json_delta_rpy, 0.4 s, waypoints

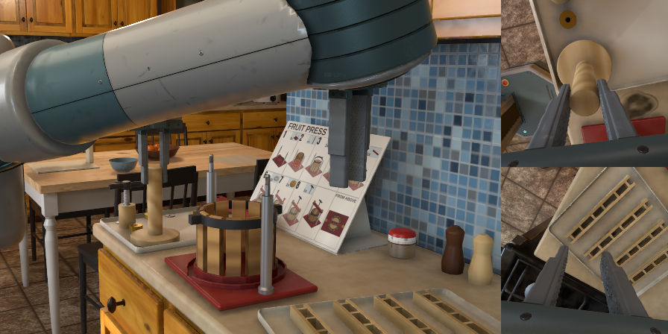R 504 -346 287, 0 0 -100, 92 39 0, 44. L 500 343 161, 0 0 -100, 100 -7 0, 35. Base. Camera -26 -955 443, 51 84 -18, 85 -52 1

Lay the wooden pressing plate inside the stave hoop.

{"right": {"rotation": {"roll": -0.3, "pitch": 0.0, "yaw": -0.1}}, "left": {"position": {"x": -3.7, "y": -44.6, "z": 90.0}, "rotation": {"roll": 0.1, "pitch": 0.2, "yaw": 0.0}, "grip": 0.00}, "base": {"forward": 0.3, "left": -0.1, "turn_left": 0.0}}
